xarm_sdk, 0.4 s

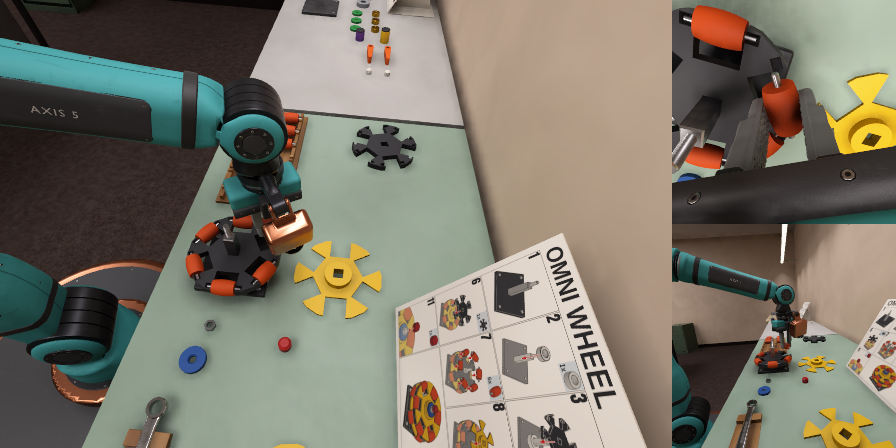R 489 106 85, 0 1 -100, 90 45 0, 26. Camera 590 -260 581, 3 60 -80, 100 2 5
arm.set_servo_cartesian([488.9, 105.8, 85.0, 179.9, -0.3, 116.5])
arm.set_gripper_position(197)

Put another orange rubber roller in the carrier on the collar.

arm.set_servo_cartesian([489.4, 104.4, 81.6, 179.9, -0.1, 116.2])
arm.set_gripper_position(11)
